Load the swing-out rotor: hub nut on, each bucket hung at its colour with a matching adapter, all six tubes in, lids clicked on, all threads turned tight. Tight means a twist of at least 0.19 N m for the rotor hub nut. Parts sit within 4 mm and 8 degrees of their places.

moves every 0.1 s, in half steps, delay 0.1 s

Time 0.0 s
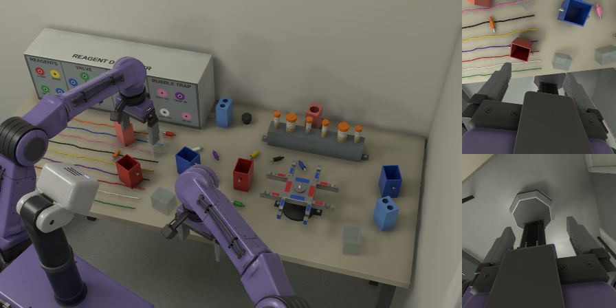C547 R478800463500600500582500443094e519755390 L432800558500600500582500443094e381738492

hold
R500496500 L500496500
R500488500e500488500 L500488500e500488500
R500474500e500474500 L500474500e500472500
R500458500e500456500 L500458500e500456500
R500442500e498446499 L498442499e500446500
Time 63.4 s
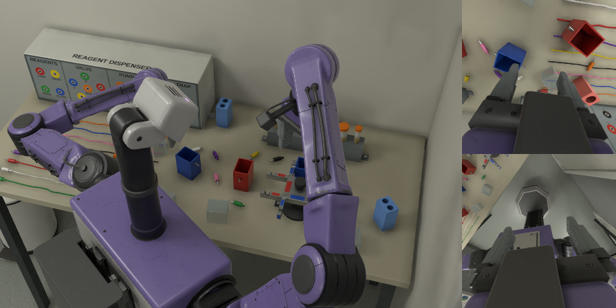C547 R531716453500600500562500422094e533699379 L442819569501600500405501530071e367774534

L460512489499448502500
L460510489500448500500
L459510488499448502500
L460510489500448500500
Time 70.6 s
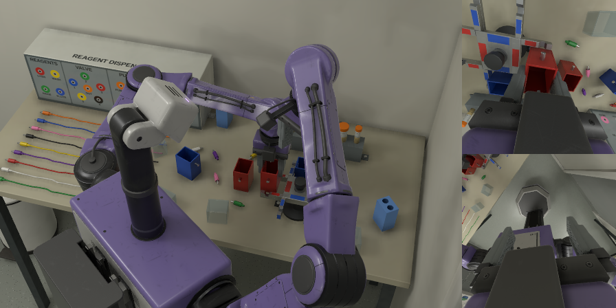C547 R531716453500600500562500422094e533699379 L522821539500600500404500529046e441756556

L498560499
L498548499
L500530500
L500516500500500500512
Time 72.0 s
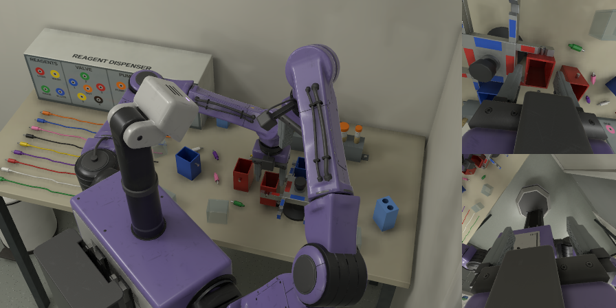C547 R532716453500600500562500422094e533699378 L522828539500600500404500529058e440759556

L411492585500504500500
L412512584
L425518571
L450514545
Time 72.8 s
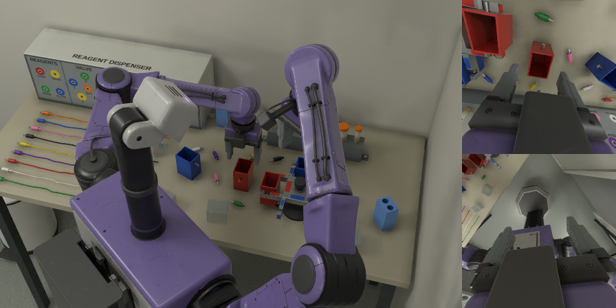C547 R531716453500600500562500422094e533699379 L504825557500600500405500530071e420759559

hold
L499526502
L500552500e506522502
L498574499e506534499
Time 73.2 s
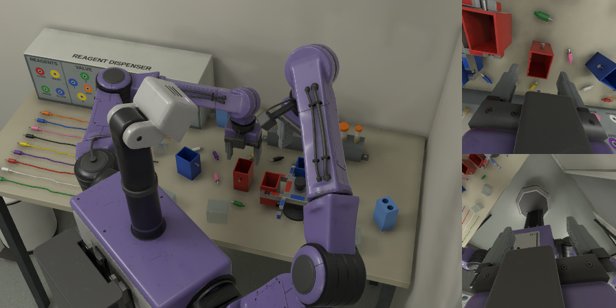C547 R531716453500600500562500422094e533699379 L503827557500600500405500530071e420759559

L500576500
L499556502
hold
hold
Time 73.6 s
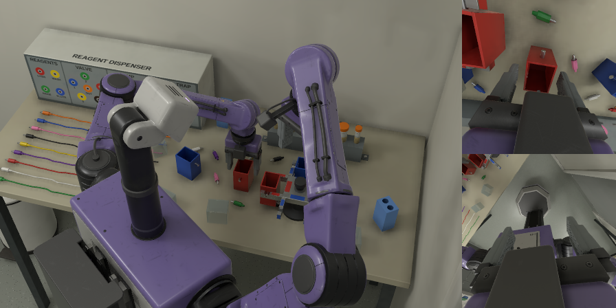C547 R531716454500600500562500422094e533699379 L503838557500600500405500530071e422764559

hold
hold
L500500500500500500468
hold
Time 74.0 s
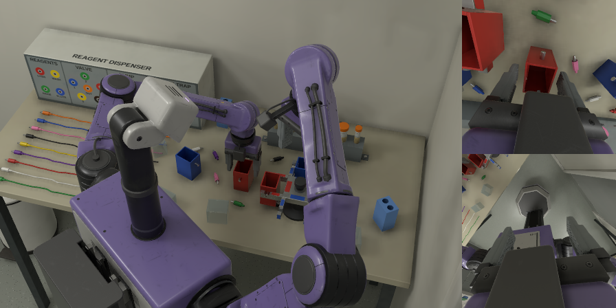C547 R531716453500600500562500422094e533699379 L503838557500600500405500530068e422764559

hold
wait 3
L501472498500500500490
L501440498
L500402500
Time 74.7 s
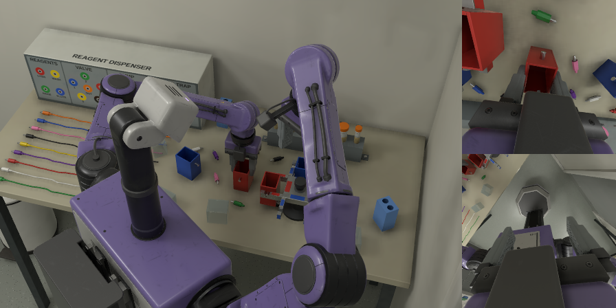C547 R531716454500600500562500422094e533699379 L503837557500600500405500530046e421763559

L500378500
L498364499e494456498
L506362495
L531378483
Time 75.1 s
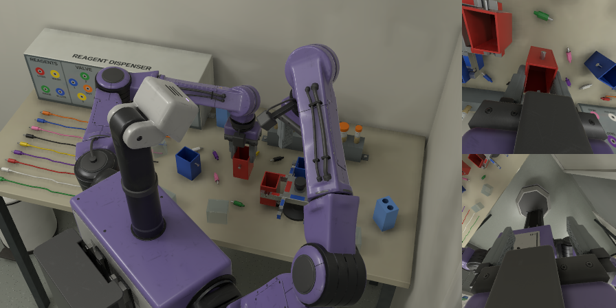C547 R531716453500600500562500422094e533699379 L503822557500600500405500530046e420758559

L562400469
L595434452500498500500
L618464442e619474481
L630486434e630486472
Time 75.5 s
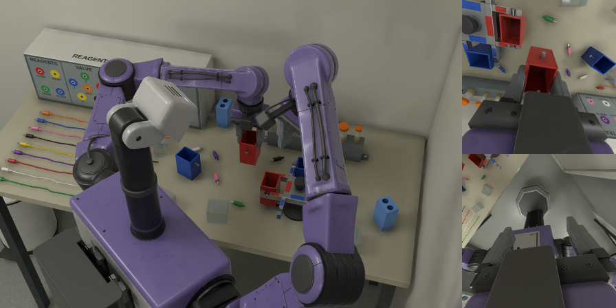C547 R531716454500600500562500422094e533699379 L513805552500600500405500530046e432750557

L634496432e636492461
L635498430e638494450
L635498430e636498438
L636500428501498498500e636504426
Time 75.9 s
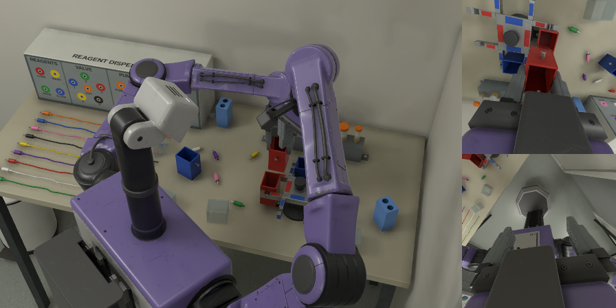C547 R531716454500600500562500422094e533699379 L533803542499600500404499529046e453748550

L636502428e633510413
L633512433e626522403
L622526437e616528395
L590546453
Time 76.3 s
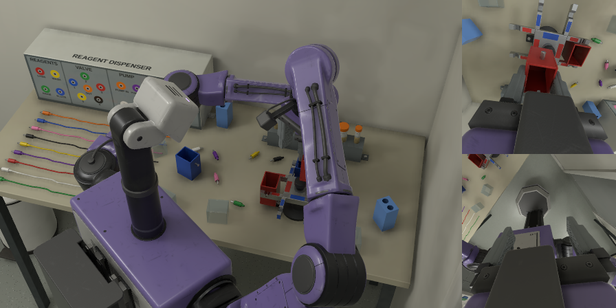C547 R531716453500600500562500422094e533699379 L554804532499600500404499529046e473751536

L555558472
L524550488
hold
hold
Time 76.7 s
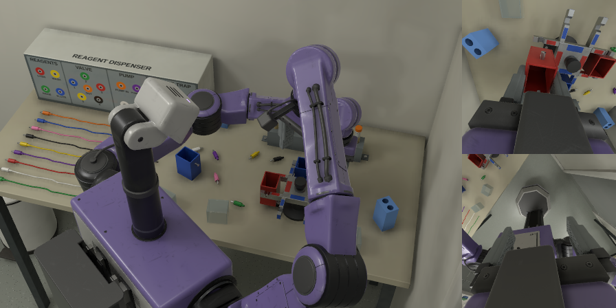C547 R532716453500600500562500422094e533699379 L563811527499600500404499529046e479754530

L500504500
hold
hold
L501518498
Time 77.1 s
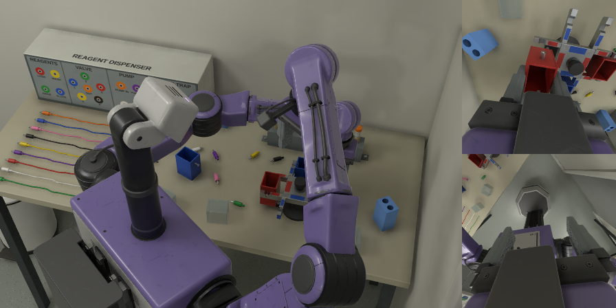C547 R531716453500600500562500422094e533699379 L563813527500600500404500529046e479755530

L498540499
L498566499
L498580499
L500580500e504542498
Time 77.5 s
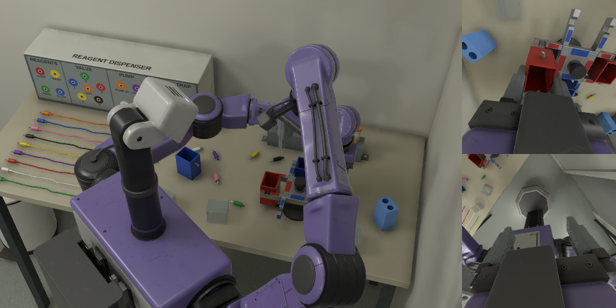C547 R531716453500600500562500422094e533699379 L563819527500600500404500529046e480759529

L500574500e504542495
L500560500
L498548499
L498532499
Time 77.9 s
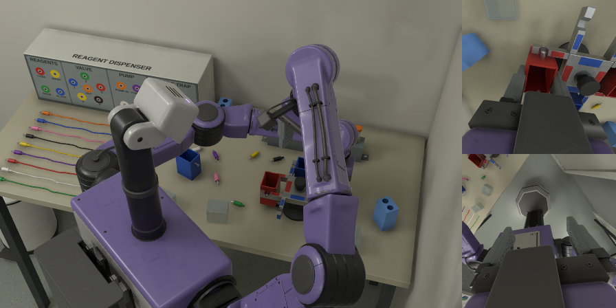C547 R531716454500600500562500422094e533699379 L563831527500600500404500529046e480764529

L498518499500498500512
hold
L500502500
hold
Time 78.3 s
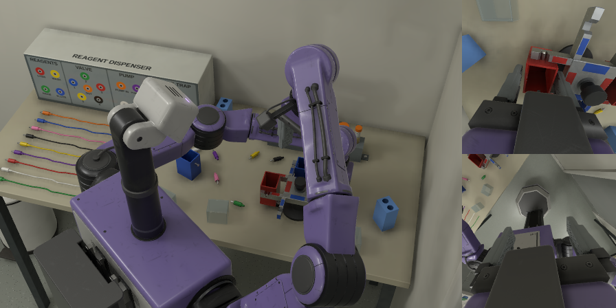C547 R531716453500600500562500422094e533699379 L563834527500600500404500528058e480765528

hold
hold
L500472500
L499444502
L484414508500496500500
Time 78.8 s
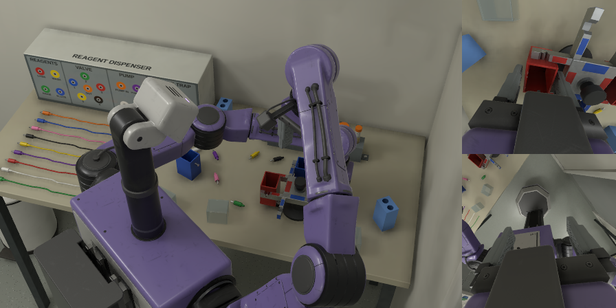C547 R531716453500600500562500422094e533699379 L563832527500600500404500528058e480765528

L463404515500488500513e462444546
L430424529500476500500e430450575
L399452543500466500500e403460592
L376480553497458500500
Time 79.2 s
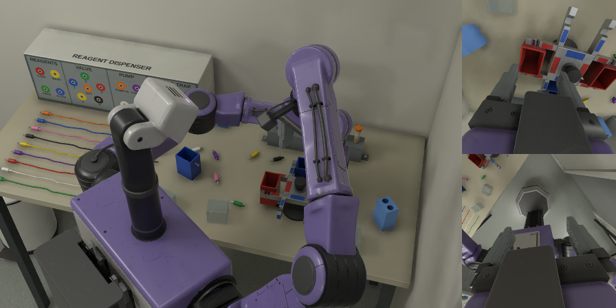C547 R531716453500600500562500422094e533699379 L557819529500600501402500521071e475757534

L363494556497456500500
L360502556499454502500
L360504553499454502500e369482565
L360504553499452502500e367490554
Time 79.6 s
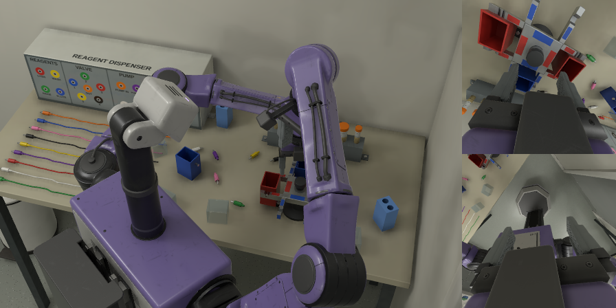C547 R531716454500600500562500422094e533699379 L537818538501600501400501498071e457752549

L360504556499452502500e362496545
L360504556499452502500
L360504556499454502500
L360504556499454502500
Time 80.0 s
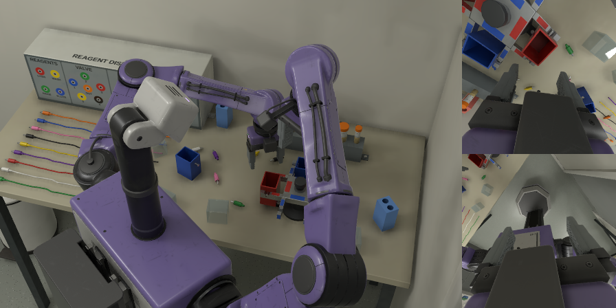C547 R531716453500600500562500422094e533699379 L516818547501600501404501473071e436751557

L359504555499454502500
L359504555499452502500e356520493
L360504556499452502500e361530483
L360504556499452502500
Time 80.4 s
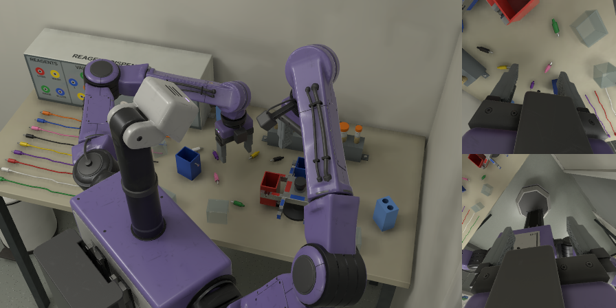C547 R531716453500600500562500422094e533699379 L492819557501600500415501448071e408753557

L360504556499452502500
L363508556499454502500
L368514552500456503500
L394530542500464503500
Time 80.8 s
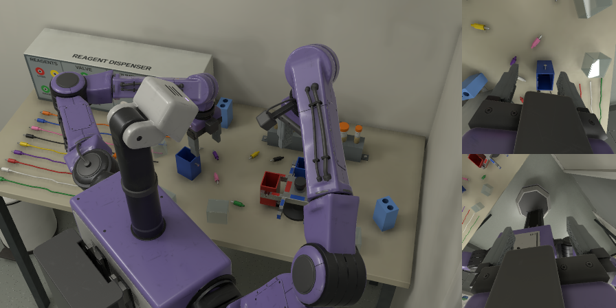C547 R531716453500600500562500422094e533699379 L474819564501600500428501430071e393757553

L424542530500474503500
L457540517
hold
hold
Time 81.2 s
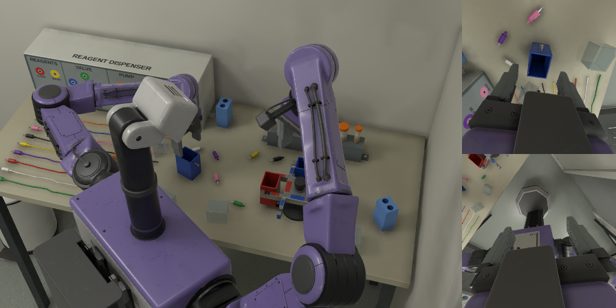C547 R531716454500600500562500422094e533699379 L462825569500600500439500421071e381762547

hold
hold
hold
L500516500
L503534500500498500500
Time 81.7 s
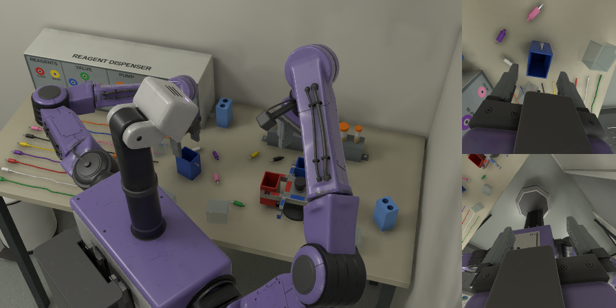C547 R531716453500600500562500422094e533699379 L462826569500600500439500421071e381762547

L503550500
L502558501
L500558500
L498552499
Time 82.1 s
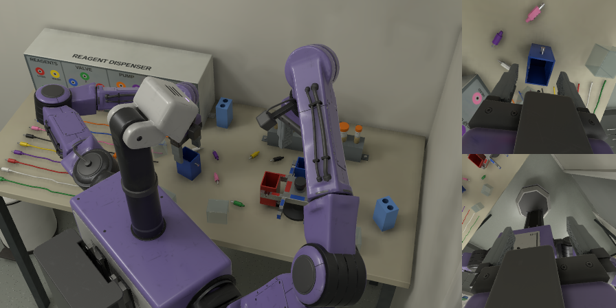C547 R531716453500600500562500422094e533699379 L462833569500600500439500420071e382763548

L498536499
hold
hold
hold
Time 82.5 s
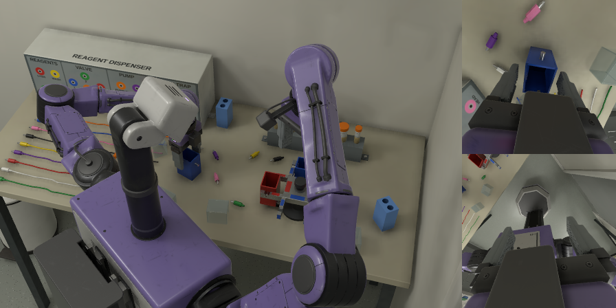C547 R531716453500600500562500422094e533699379 L462838569500600500439500420071e383763549

hold
L500500500500500500468
hold
hold
hold
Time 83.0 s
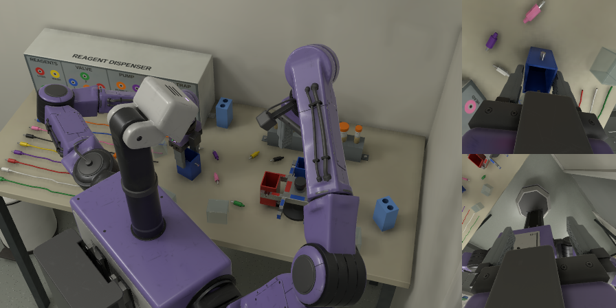C547 R531716453500600500562500422094e533699379 L462838569500600500439500420045e383763549

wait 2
L500468500500500500490
L501436498
L504396498
L510376490500498500500
